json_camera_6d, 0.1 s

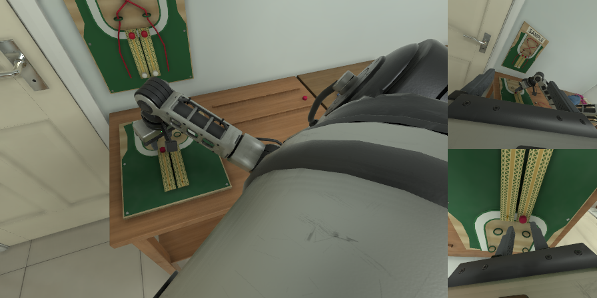R -183 -21 633, -19 42 89, -74 54 -41, 33. L -339 62 199, 9 -74 67, 94 -15 -29, 110. Base. Head -52 52. Camera 1342, 0 -62 -79
{"right": {"position": [-0.183, -0.021, 0.633], "rotation": [0.649, 0.732, -0.208, -0.736, 0.536, -0.414], "gripper": 0.033}, "left": {"position": [-0.339, 0.062, 0.199], "rotation": [-0.319, -0.655, -0.685, 0.944, -0.154, -0.292], "gripper": 0.110}, "base": [0.000, 0.000, 0.000], "head": [-0.902, 0.907]}

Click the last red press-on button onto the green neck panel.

{"right": {"position": [-0.155, -0.043, 0.628], "rotation": [0.628, 0.750, -0.208, -0.754, 0.520, -0.402], "gripper": 0.034}, "left": {"position": [-0.339, 0.062, 0.199], "rotation": [-0.318, -0.655, -0.686, 0.944, -0.154, -0.291], "gripper": 0.110}, "base": [0.000, 0.000, 0.000], "head": [-0.901, 0.906]}
